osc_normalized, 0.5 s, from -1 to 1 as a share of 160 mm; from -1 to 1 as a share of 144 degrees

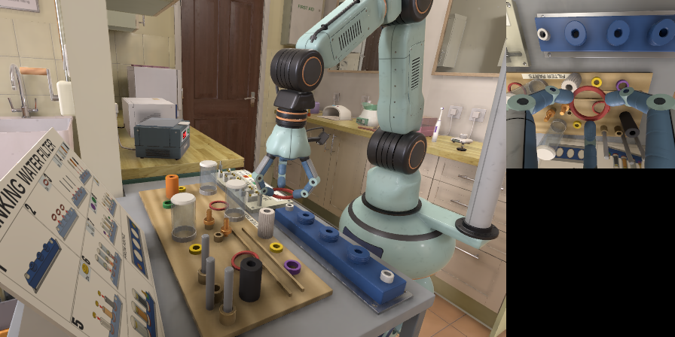R 370 22 146, -3 -6 -100, 52 85 -6, 49, tips 0 -35 137, 27 15 133, -28 15 133. Base. Camera 719 475 382, -49 -82 -31, -87 50 6

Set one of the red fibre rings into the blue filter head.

[-0.452, 0.575, -0.136, 0.000, 0.000, 0.000, 0.52, 0.000, 0.000, 0.000, 0.000, 0.000, 0.000, 0.000, 0.000, 0.000, 0.000, 0.000, 0.000]
